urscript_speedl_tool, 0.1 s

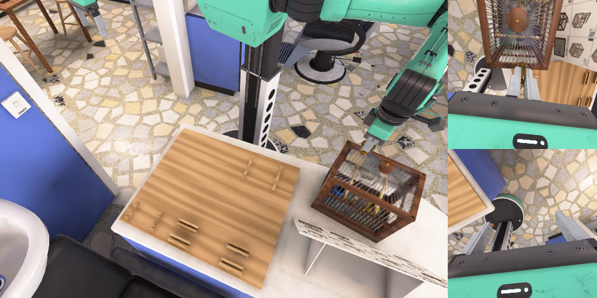R -476 462 882, 0 100 0, -76 0 65, 110. L 400 582 428, 0 100 1, -66 1 -75, 6. Base. Camera 930, -2 81 59, 100 2 0

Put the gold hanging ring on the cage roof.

speedl(in_tool([0.001, -0.003, -0.001, 0.00, 0.00, 0.00]), a=5) # right
rq_move(0) # right
speedl(in_tool([0.197, -0.047, -0.018, 0.01, 0.01, -0.33]), a=5) # left
rq_move(255) # left
set_base([0.000, 0.000, 0.00])
